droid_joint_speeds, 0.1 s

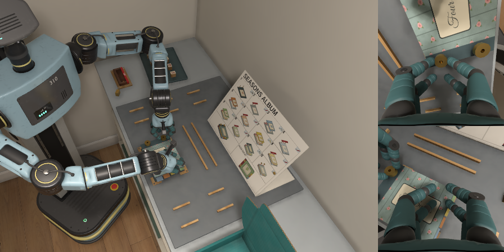R joints 75 1 -88 54 -79 50 -131, 548 157 73, 6 64 -77, 100 -9 0, 17, tips 19 -16 131, 19 17 131, -19 16 131, -19 -17 131. L joints 73 63 -84 115 -101 85 -88, 424 247 65, 0 0 -100, -76 -64 0, 20, tips 19 18 131, 19 -18 131, -19 -16 130, -19 14 130. Torso joints 672. Base. Camera 903 -374 1132, -30 53 -79, 84 54 4

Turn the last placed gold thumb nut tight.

[0.00, -0.01, 0.00, -0.02, 0.00, 0.00, -0.01, 0.85, 0.000, 0.000, 0.000, 0.000, 0.000, 0.000, 0.000, 0.000, 0.000, 0.000, 0.000, 0.000, 0.04, -0.10, -0.01, -0.20, 0.03, 0.00, -2.34, 0.96, 0.000, 0.000, 0.000, 0.000, 0.000, 0.000, 0.000, 0.000, 0.000, 0.000, 0.009, -0.001, 0.000, 0.000, 0.000, 0.00]
